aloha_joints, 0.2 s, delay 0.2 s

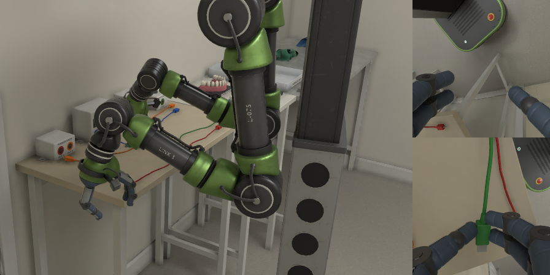R joints -6 -12 127 -22 -82 -140, 428 -213 106, 3 8 -100, -82 57 2, 8, tips 0 -12 145, 12 12 146, -12 14 147. L joints 3 -19 137 -10 -98 -140, 331 211 126, -15 -30 -94, 69 65 -32, 59, tips 0 39 145, 12 -37 147, -12 -37 147. Torso joints 706. Base. Camera -80 1243 769, 18 -91 -39, -98 -21 5
[0.045, -0.324, 2.388, -0.177, -1.712, -2.437, 0.47, 0.000, 0.039, 0.145, 0.012, -0.037, 0.147, -0.012, -0.037, 0.147, -0.110, -0.213, 2.210, -0.380, -1.428, -2.448, 0.06, 0.000, -0.012, 0.145, 0.012, 0.012, 0.146, -0.012, 0.014, 0.147, 0.706, 0.000, 0.000, 0.000]

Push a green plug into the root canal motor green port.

[0.045, -0.324, 2.388, -0.177, -1.712, -2.437, 0.47, 0.000, 0.039, 0.145, 0.012, -0.037, 0.147, -0.012, -0.037, 0.147, 0.128, -0.013, 2.063, -0.497, -1.633, -2.213, 0.00, 0.000, 0.009, 0.134, 0.012, -0.002, 0.140, -0.012, -0.005, 0.139, 0.706, 0.000, 0.000, 0.000]
